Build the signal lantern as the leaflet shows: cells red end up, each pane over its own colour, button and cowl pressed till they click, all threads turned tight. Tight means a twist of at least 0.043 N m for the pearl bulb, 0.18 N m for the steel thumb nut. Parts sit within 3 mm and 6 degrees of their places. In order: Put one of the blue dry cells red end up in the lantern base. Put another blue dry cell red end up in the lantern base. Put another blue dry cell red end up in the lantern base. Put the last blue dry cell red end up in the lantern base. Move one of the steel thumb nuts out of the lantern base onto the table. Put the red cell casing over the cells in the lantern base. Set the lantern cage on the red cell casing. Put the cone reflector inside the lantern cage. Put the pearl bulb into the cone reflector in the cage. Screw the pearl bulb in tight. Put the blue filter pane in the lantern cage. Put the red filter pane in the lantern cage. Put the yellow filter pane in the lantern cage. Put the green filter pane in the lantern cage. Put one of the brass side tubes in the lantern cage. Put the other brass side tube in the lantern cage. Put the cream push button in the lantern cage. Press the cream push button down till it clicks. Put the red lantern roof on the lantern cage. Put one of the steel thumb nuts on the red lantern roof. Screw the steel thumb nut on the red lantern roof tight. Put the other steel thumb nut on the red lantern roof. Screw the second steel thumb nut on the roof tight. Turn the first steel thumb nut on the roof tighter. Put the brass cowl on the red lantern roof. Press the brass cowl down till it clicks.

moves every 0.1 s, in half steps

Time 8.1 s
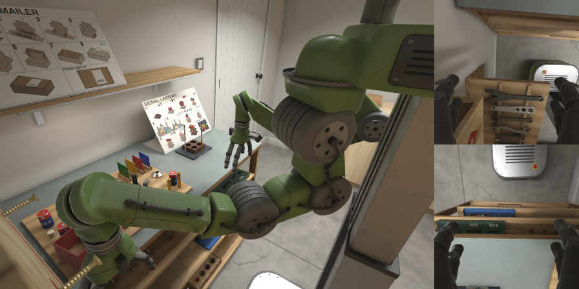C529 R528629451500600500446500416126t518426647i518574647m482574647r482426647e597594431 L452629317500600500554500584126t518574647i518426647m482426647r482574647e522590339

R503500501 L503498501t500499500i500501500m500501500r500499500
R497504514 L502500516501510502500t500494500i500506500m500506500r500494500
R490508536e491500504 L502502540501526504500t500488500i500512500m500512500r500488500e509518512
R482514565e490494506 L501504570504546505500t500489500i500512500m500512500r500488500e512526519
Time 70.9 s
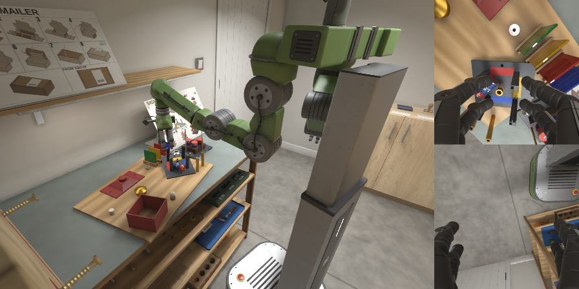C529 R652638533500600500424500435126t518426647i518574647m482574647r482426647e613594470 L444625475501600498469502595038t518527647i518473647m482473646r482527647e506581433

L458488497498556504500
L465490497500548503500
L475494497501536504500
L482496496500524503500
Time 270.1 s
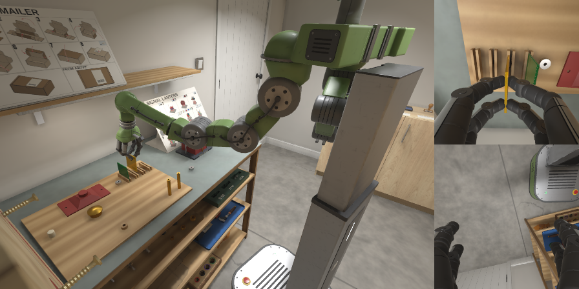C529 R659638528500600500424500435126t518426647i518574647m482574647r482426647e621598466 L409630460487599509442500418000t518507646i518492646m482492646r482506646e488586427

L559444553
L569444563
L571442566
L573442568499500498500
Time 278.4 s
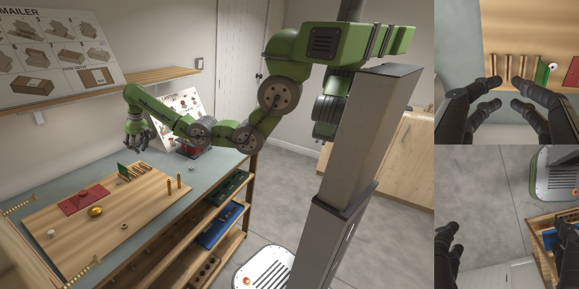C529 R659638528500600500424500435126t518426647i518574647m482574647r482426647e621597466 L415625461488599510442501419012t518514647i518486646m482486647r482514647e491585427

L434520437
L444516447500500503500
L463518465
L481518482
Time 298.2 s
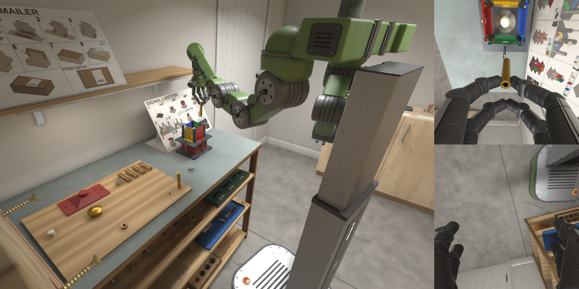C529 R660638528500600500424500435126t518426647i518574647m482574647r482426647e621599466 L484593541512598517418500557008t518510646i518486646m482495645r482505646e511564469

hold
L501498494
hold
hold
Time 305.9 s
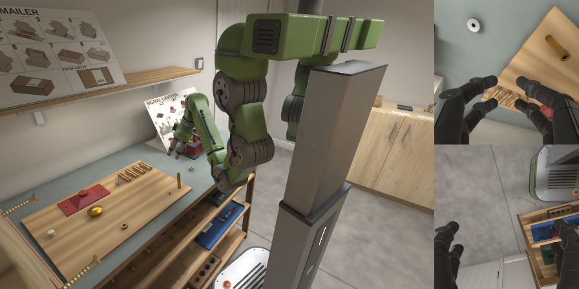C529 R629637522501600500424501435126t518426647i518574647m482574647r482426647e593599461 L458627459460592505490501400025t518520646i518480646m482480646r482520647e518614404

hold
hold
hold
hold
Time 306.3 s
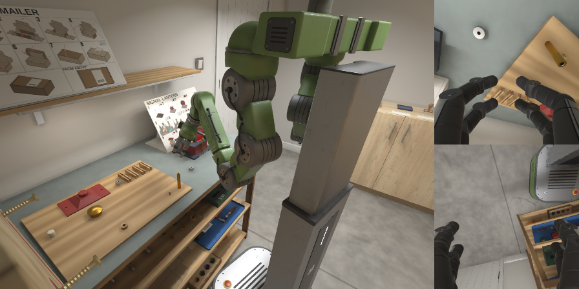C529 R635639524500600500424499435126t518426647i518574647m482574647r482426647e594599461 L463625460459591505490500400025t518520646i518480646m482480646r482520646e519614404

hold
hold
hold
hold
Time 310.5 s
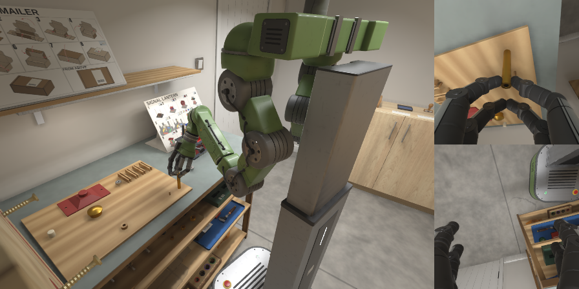C529 R633638523500600500424500435126t518426647i518574647m482574647r482426647e594599461 L462637435461588473556500417008t518511646i518487646m482494646r482506646e526610392

Lt500489495i500517493m500514493
hold
hold
L500486497
L500474500500502500500
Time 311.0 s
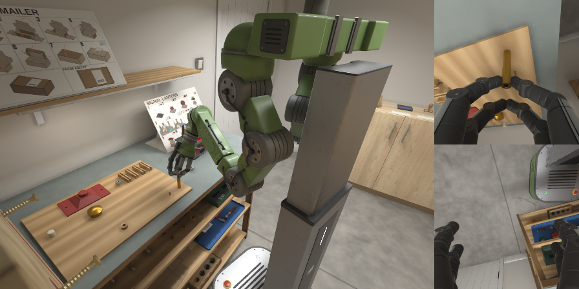C529 R633638523500600500424500435126t518426647i518574647m482574647r482426647e594599461 L462636435461588473556500417008t518511646i518487646m482495645r482505645e526610392

L500464513502508499500
L499460531502520499500
L500458556502540496500
L500460576502556496500
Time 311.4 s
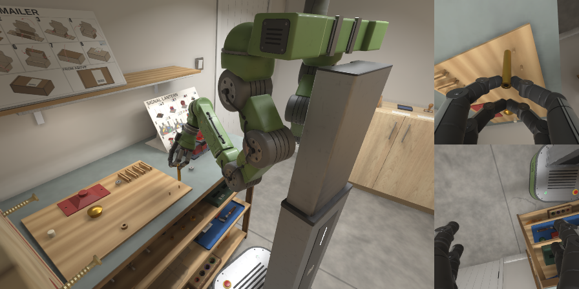C529 R633638523500600500424500435126t518426647i518574647m482574647r482426647e594599461 L462628441459589480544500410008t518511646i518487646m482495645r482505645e524606395

L504460580502566496500
L506462576500568497500
L508460569500570497500
L509460567503570498500
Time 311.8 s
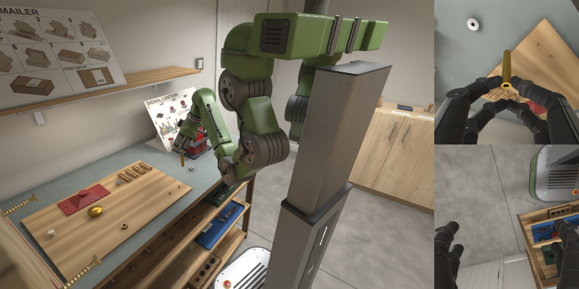C529 R633638523500600500424500435126t518426647i518574647m482574647r482426647e594599461 L463620458457590500497499400008t518511646i518487646m482495645r482505645e521606400

L510460565502570496500
L511462567500568497500
L511462567499570498500
L511462567500570497500
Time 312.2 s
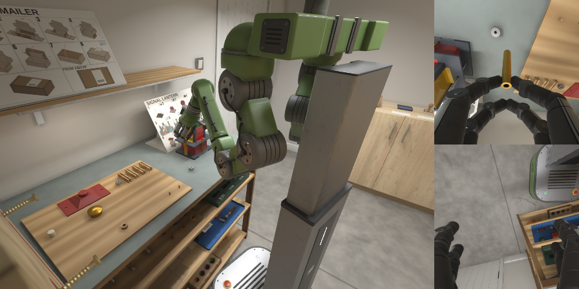C529 R633638523500600500424500435126t518426647i518574647m482574647r482426647e594599461 L466613473464591520450499413008t518511646i518487646m482495645r482505645e517603407

L510460565500570497500
L509460564500570497500
L507462565500570500500
L505462562500568500500
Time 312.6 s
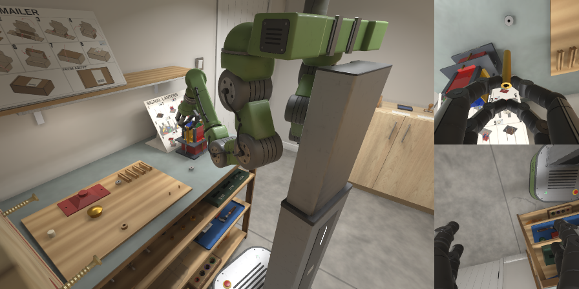C529 R633638523500600500424500435126t518426647i518574647m482574647r482426647e594599461 L468605487479592534415500448008t518511646i518487646m482495645r482505645e512597415

L501462557503568500500
L498462552506570501500
L495464549506570501500
L492466549506570501500
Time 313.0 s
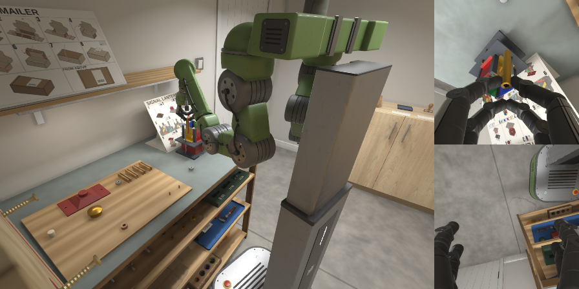C529 R633638523500600500424500435126t518426647i518574647m482574647r482426647e594599461 L468598499498591541400500495008t518511646i518487646m482495645r482505645e504589424

Re500502500 L491466547507568500500e458444537
L491466547509568498500
L492470542509562498500
L492480536506552498500
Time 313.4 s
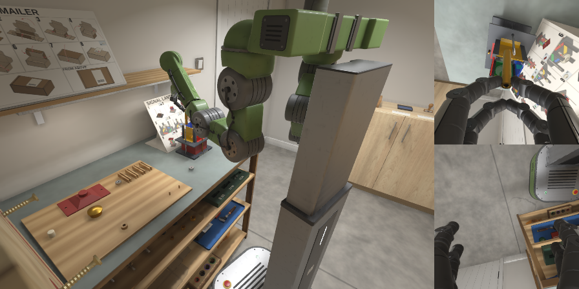C529 R633638523500600500424500435126t518426647i518574647m482574647r482426647e594599461 L467591509519589541409500542008t518511646i518487646m482495645r482505645e495577432

L494496522504534499500
L497510510503518500500
L500514500
hold
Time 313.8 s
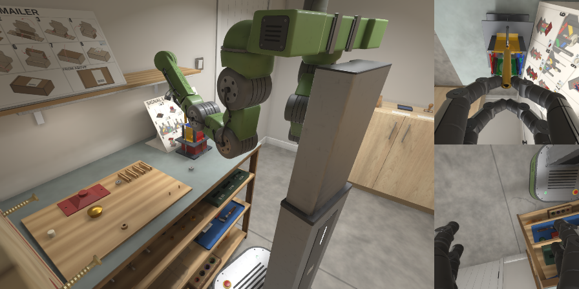C529 R633638523500600500424500435126t518426647i518574647m482574647r482426647e594599461 L467592513527588539418500557008t518511646i518487646m482495645r482505645e492575436

hold
L502498499500500500500
hold
hold
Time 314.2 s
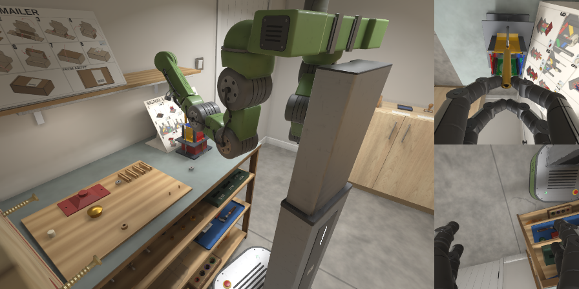C529 R633638523500600500424500435126t518426647i518574647m482574647r482426647e594599461 L467592513527588539418500557008t518511646i518487646m482495645r482505645e492575436

hold
L498500494
L495502491
L494504489
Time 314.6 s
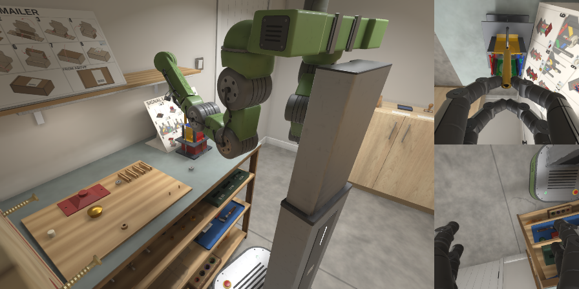C529 R633638523500600500424500435126t518426647i518574647m482574647r482426647e594599461 L466593512527588539417500556008t518511646i518487646m482495645r482505645e492575435

L495504491499500498500
L497506492
L499508496
L502510496
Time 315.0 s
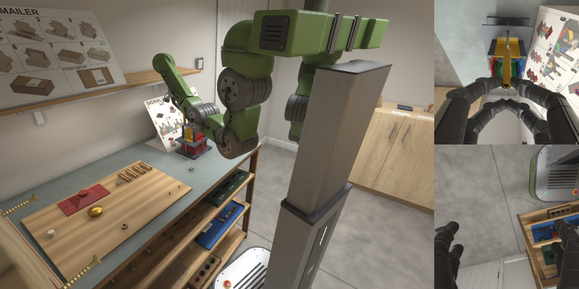C529 R633638523500600500424500435126t518426647i518574647m482574647r482426647e594599461 L465594511527588538418501557008t518511646i518487646m482495645r482505645e492576435

L502510496
L500510497
L500508497
L500504497
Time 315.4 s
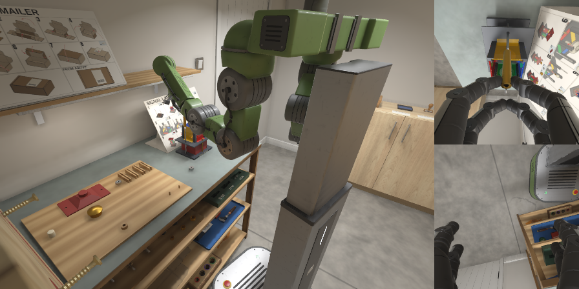C529 R633638523500600500424500435126t518426647i518574647m482574647r482426647e594599461 L465596511527588538417501556008t518511646i518487646m482495645r482505645e492577434

hold
hold
hold
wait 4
L502520496
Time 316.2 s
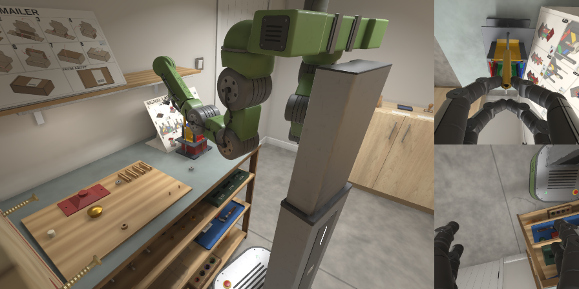C529 R633638523500600500424500435126t518426647i518574647m482574647r482426647e594599461 L465597511527588538417501556008t518511646i518487646m482495645r482505645e492577434

L502542496t500490496i500518492
L500556497
L500556497
L502558499
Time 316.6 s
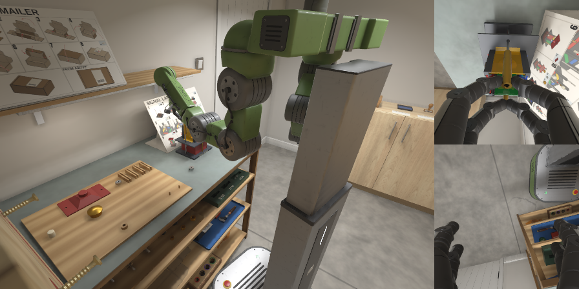C529 R633638523500600500424500435126t518426647i518574647m482574647r482426647e594599461 L465608511527588538418501557008t518512647i518488646m482495645r482505645e493584433

L502558499
L500552497
L500540497
L500520497
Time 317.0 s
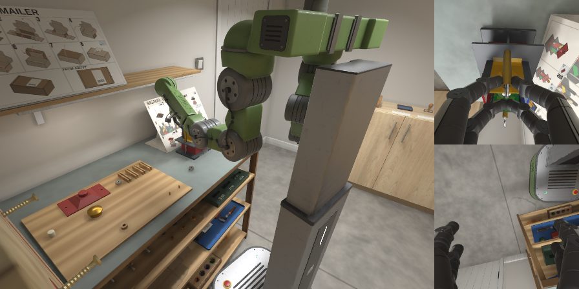C529 R633638523500600500424500435126t518426647i518574647m482574647r482426647e594599461 L465618511527588538418501557008t518512647i518488646m482495645r482505645e495589431

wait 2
Lt500491497i500513495m500511495r500489495
Lt500497499i500504499m500504499r500496499
Lt500501500i500499500m500499500r500501500
Li500499500m500499500r500501500
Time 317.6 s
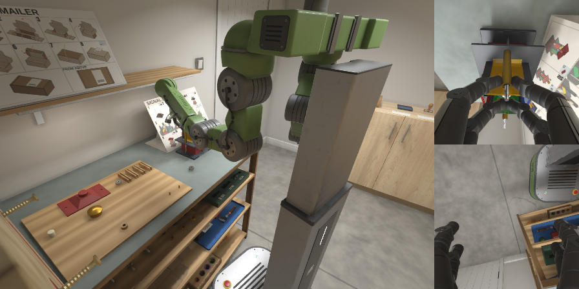C529 R633638523500600500424500435126t518426647i518574647m482574647r482426647e594599461 L465618511527588538417501556010t518513647i518487647m482494646r482506646e495590431

Lt500502499i500498499m500498499r500502499
L502496499t500502499i500498499m500498499r500502499
L502484499t500506500i500495500m500493500r500507500
L500474497t500509500i500490501m500487501r500513501
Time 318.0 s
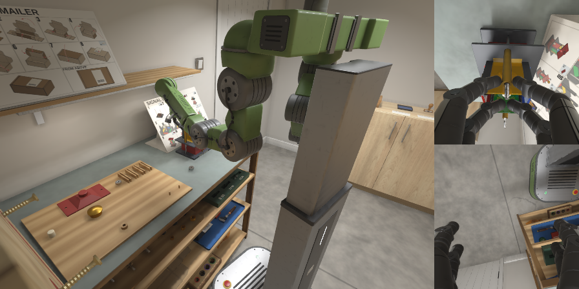C529 R633638523500600500424500435126t518426647i518574647m482574647r482426647e594599461 L466617511527588538417501556016t518516646i518484646m482491645r482509645e495589431

L495470486500498500500t500507500i500493501m500487501r500513501
L488476474500494500500m500491501
L476492456498486501500
L465508438495482504500
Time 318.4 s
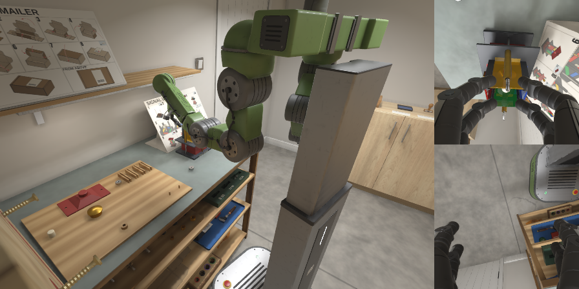C529 R633638523500600500424500435126t518426647i518574647m482574647r482426647e594599461 L463613507525588539415501552029t518523646i518478647m482479646r482522646e495588429

L453516423494476502500m500499500
L447518412492474503500
L444520407492472503500
L444522407492472503500
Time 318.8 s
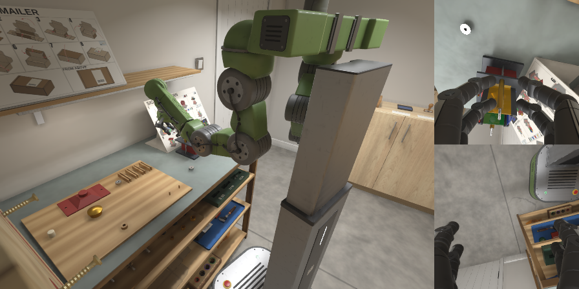C529 R633638523500600500424500435126t518426647i518574647m482574647r482426647e594599461 L452617490516591539407501536029t518523646i518478647m482478646r482522646e496591420

L445522409491470502500
L445522406491470502500
L445520406491472502500
L444520407491472502500
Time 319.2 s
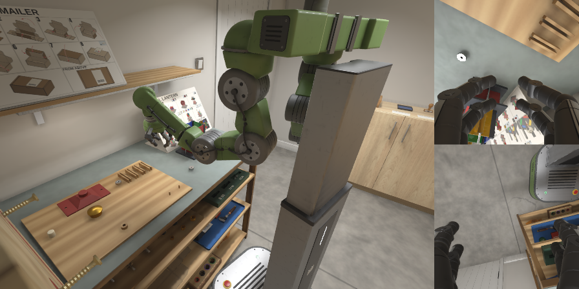C529 R633638523500600500424500435126t518426647i518574647m482574647r482426647e594599461 L440622471507593537401501516029t518523646i518478647m482478646r482522646e498593413

L445520409491470502500
L445520409491470502500
L445520409490472500500
L445520409490472500500
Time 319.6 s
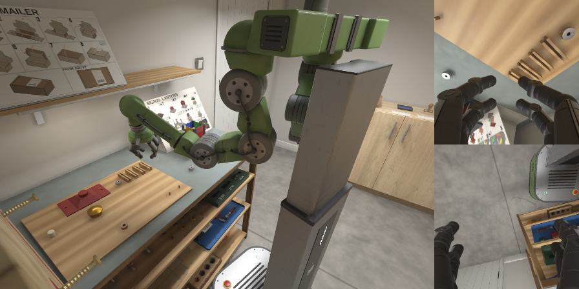C529 R633638523500600500424500435126t518426647i518574647m482574647r482426647e594599461 L428626452500595532400501495029t518523646i518478647m482478646r482522646e496594408

L444520407492472499500
L444520407493470500500
L445522409492470499500
L445520409492470499500
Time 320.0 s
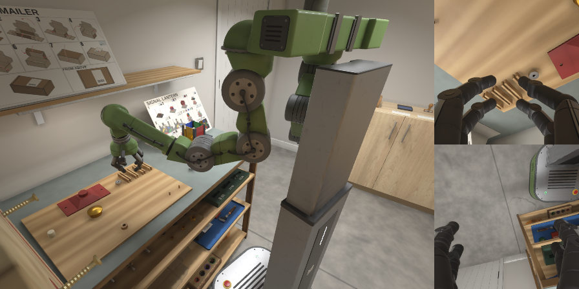C529 R632638523500600500424500435126t518426647i518574647m482574647r482426647e594599461 L416631433494596527403501475029t518523646i518478647m482478646r482522646e491595405

L443518410492472499500
L443520410492472499500
L445520409492470499500
L445520409492470499500
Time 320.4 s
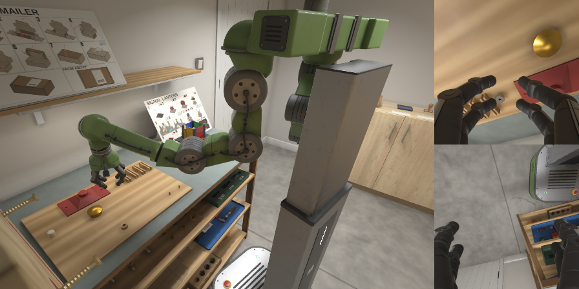C529 R632638523500600500424500435126t518426647i518574647m482574647r482426647e594599461 L404635414492598520410502456029t518523646i518478647m482478646r482522646e483594400

L444518407490470497500
L445518409492472496500
L445520409493472498500
L443520410493470498500
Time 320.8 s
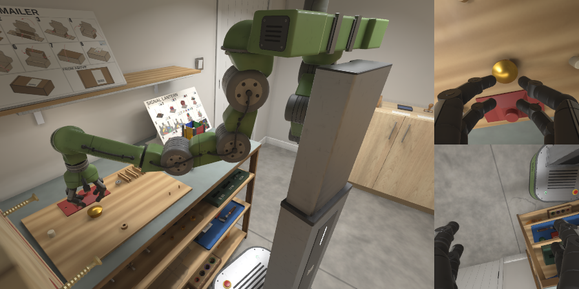C529 R632638523500600500424500435126t518426647i518574647m482574647r482426647e594599461 L392639395491599514421502438029t518523646i518478647m482478646r482522646e473591395

L443518410493470498500
L444518412493472498500
L450516419495474496500
L457514432495478496500
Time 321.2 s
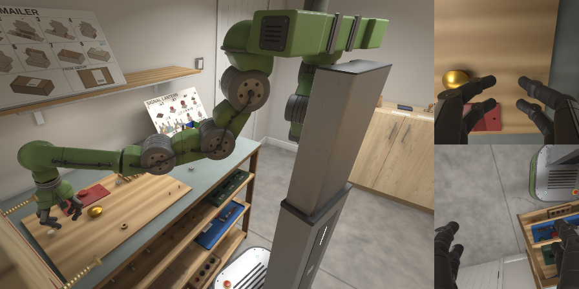C529 R632638523500600500424500435126t518426647i518574647m482574647r482426647e594599461 L380644377493599508435502424029t518523646i518478647m482478646r482522646e460585387

L471516452496484498500
L483518475497490500500
L494510492
L500502500
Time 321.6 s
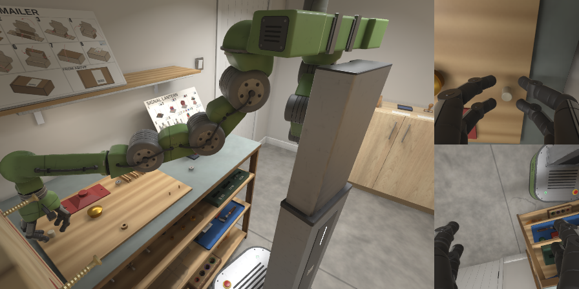C529 R632638523500600500424500435126t518426647i518574647m482574647r482426647e594599461 L375647370494600506442501419029t518523646i518478647m482478646r482522646e454581384

hold
L503498500
L502500499e503514500
L502512499500500503500
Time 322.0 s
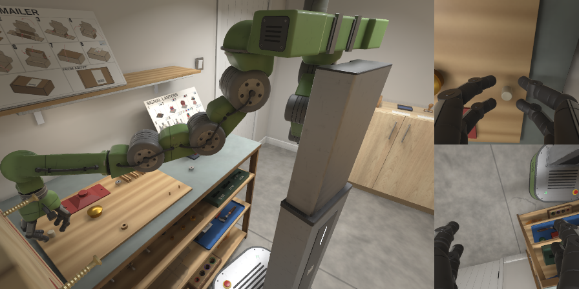C529 R632638523500600500424500435126t518426647i518574647m482574647r482426647e594599461 L375647370493600505442501419029t518523646i518478647m482478646r482522646e454582384

L503524500
L501524502
L501522502498500501500
L503512500
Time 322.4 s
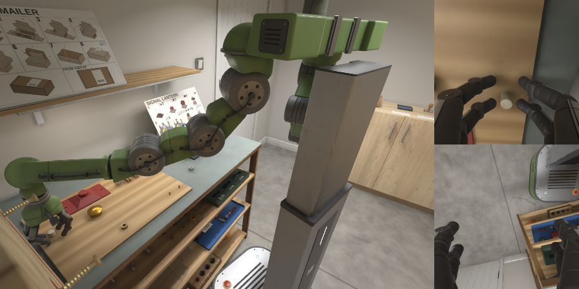C529 R632638523500600500424500435126t518426647i518574647m482574647r482426647e594600461 L375653370493600505442500419029t518523646i518478647m482478646r482522646e455584384

hold
hold
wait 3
L504498502
hold
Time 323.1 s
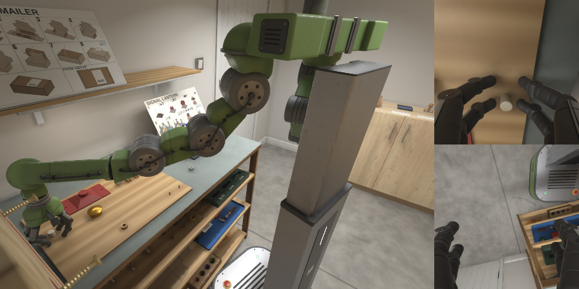C529 R632638523500600500424500435126t518426647i518574647m482574647r482426647e594600461 L375653370492600505442499419029t518523646i518478647m482478646r482522646e455585384

hold
hold
Lt500498500i500503500m500502500r500498500
Lt500495500i500505500m500505500r500496500
Li500505500
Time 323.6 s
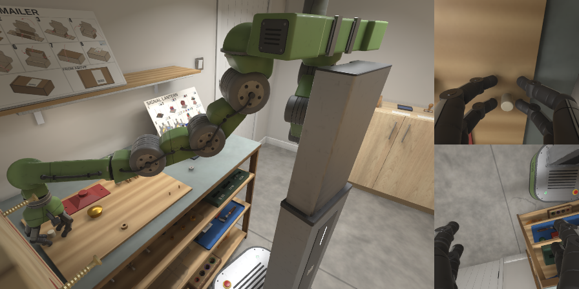C529 R632638523500600500424500435126t518426647i518574647m482574647r482426647e594600461 L375653370492600505442499419023t518520646i518481647m482480646r482520646e455585385

Lt500495500i500505500m500505500r500496500
Lt500496500i500505500m500505500r500496500
Lt500496500i500505500m500505500r500496500
Lt500496500i500505500m500505500r500496500
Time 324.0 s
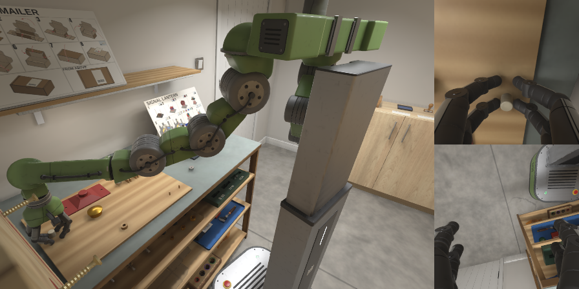C529 R632638523500600500424500435126t518426647i518574647m482574647r482426647e594600461 L375653370492600505442499419013t518515646i518486647m482485647r482517647e455585385

Lt500496500i500505500m500499500r500501500
Lt500496500i500505500m500499500
Lt500496500i500505500
Lt500496501i500505500
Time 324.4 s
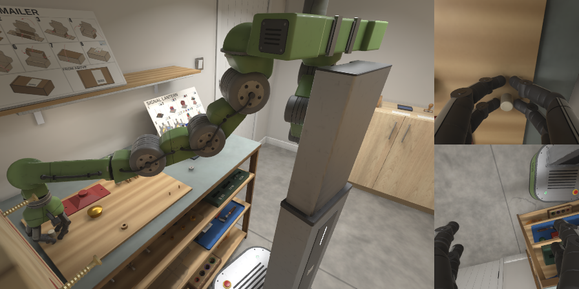C529 R632638523500600500424500435126t518426647i518574647m482574647r482426647e594600461 L375653370492600505442499419002t518510646i518492647m482484647r482518647e455585385

Lt500496500i500505500
Lt500495500
Lt500497498i500505498m500506498r500495499
Lt500492496i500512494m500514495r500487496
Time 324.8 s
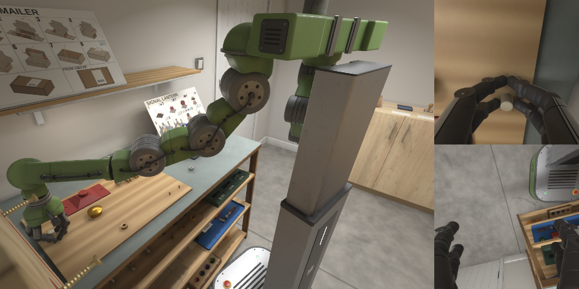C529 R632638523500600500424500435126t518426647i518574647m482574647r482426647e594600461 L375653370492600505442499419000t518507647i518494647m482485647r482517646e455585385

Lt500497500i500502499m500502500r500499500
Lt500496499i500506498m500504499r500496499
Lm500504498
Li500507497m500505498
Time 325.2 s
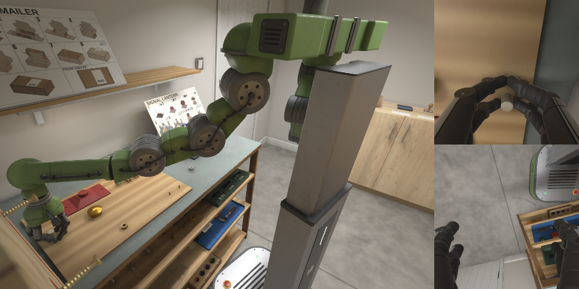C529 R632638523500600500424500435126t518426647i518574647m482574647r482426647e594600461 L375653370492600505442499419000t518506647i518494647m482486646r482517647e455585385

Lt500496498
hold
L503494500t500497498i500506497e500512500
L503486500
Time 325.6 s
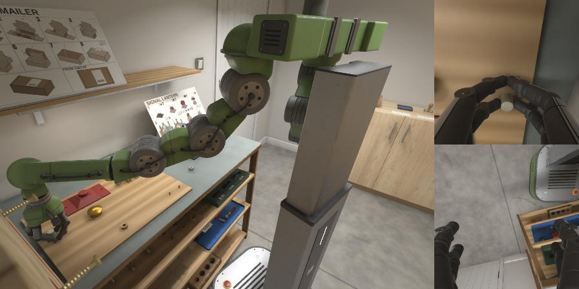C529 R632638523500600500424500435126t518426647i518574647m482574647r482426647e594600461 L375653370492600505442499419000t518507647i518495647m482486646r482517647e455586385

L506480505
L514474515
L530476532
L546476556499500498500i500505497
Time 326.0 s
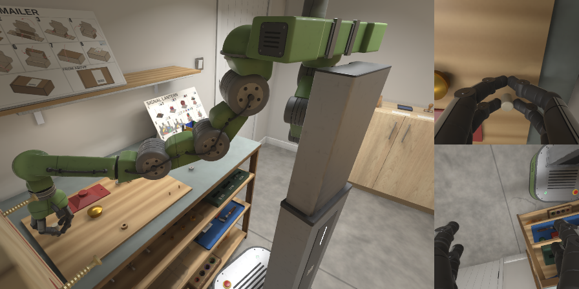C529 R632638523500600500424500435126t518426647i518574647m482574647r482426647e594600462 L379648375492600505442499419000t518507647i518495647m482486646r482517647e459589386

L560476575t500497498i500505497
L568476584i500504498
L570476587500500497500
L569476586
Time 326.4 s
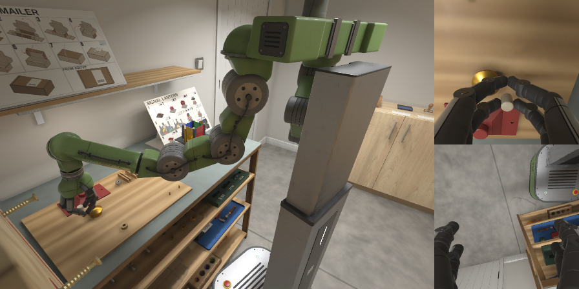C529 R632638523500600500424500435126t518426647i518574647m482574647r482426647e594600461 L392644392493600504442499418000t518507646i518494646m482486646r482517647e471597395

L569476586499500496500
L570478587
L570478587499500496500
L570480587t500498499
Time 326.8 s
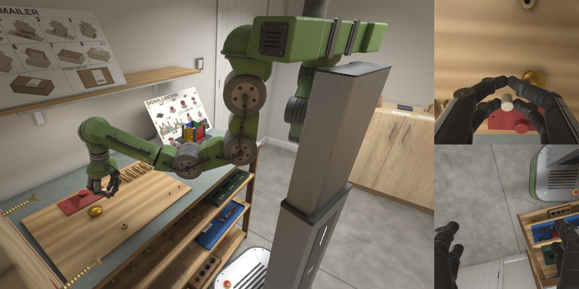C529 R632638523500600500424500435126t518426647i518574647m482574647r482426647e594600461 L406639409494600503442499418000t518507646i518494646m482486646r482517647e482600402

L568480589499500496500
L569480586
L569478586499500496500
L570478587
